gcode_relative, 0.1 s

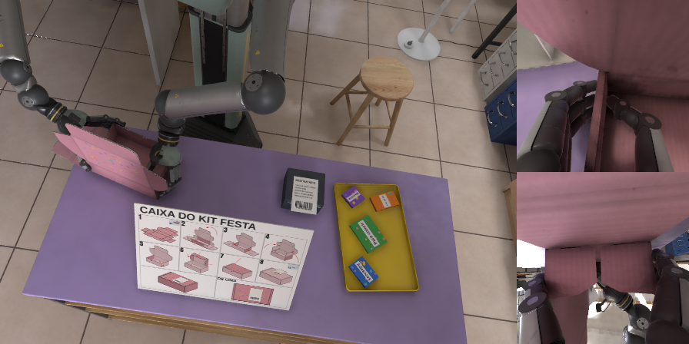R 527 -73 865, -2 84 -54, -100 -3 0, 126, tips 0 -90 136, 23 76 145, 0 79 144, -23 82 141. L 573 142 850, 68 11 -72, 9 -99 -7, 10, tips 0 14 143, 23 -14 146, 0 -14 146, -23 -13 146. Base. Camera 907 505 1899, -44 -10 -89, -41 91 10

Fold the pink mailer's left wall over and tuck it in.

T2 G91 G1 X0.0 Y0.0 Z0.0 A0.0 B0.0 C0.0 S16.5
